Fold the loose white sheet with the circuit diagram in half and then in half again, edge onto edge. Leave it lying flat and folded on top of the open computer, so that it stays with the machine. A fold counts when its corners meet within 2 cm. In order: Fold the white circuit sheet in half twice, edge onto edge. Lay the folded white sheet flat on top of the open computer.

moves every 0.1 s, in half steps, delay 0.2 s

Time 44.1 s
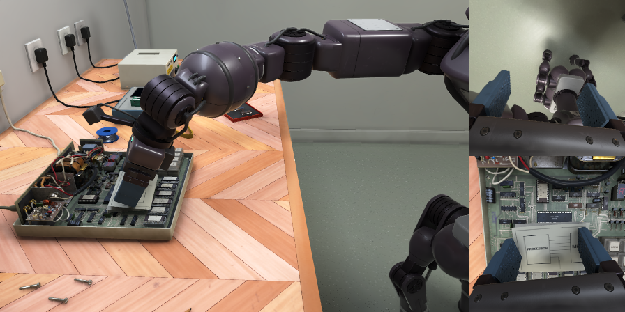C529 R455598397453588501488493599080e534555462 L600546354500600500472500596094e633540284

R498506508490500499490
R500508506490498499500
R501510504490500499490
R499512502490500499493
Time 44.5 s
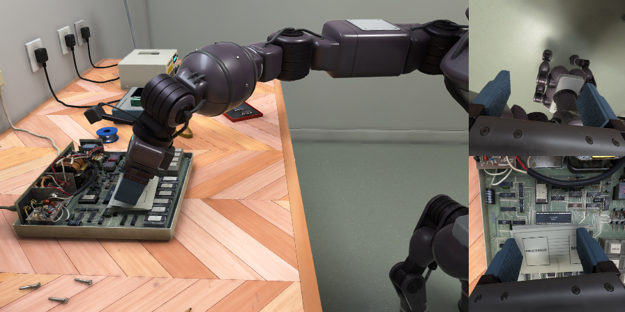C529 R454599398453588495488499599070e533556466 L600546354500600500472500596094e633540284

R500510500490500499500
R500510500492500499500
R499508502
hold
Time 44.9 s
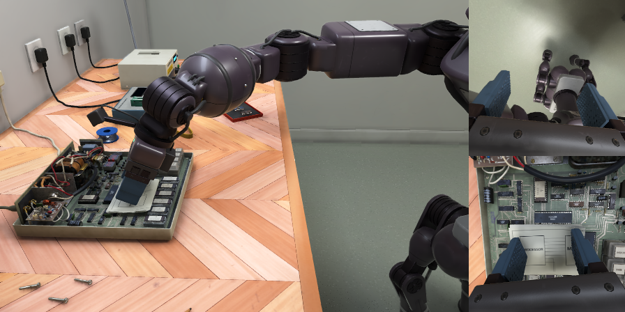C529 R454600399453588489488506599063e532558470 L600546354500600500472500596094e633540284

hold
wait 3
R499508502501500498497
R499512502
R499512504500500500495
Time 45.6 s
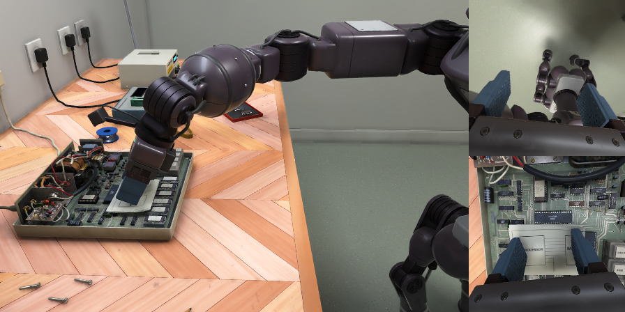C529 R455600398454588489488506599063e532558470 L600546354500600500472500596094e633540284

R498512506500500500490
R498510508
R495510509500500500497
R495510509
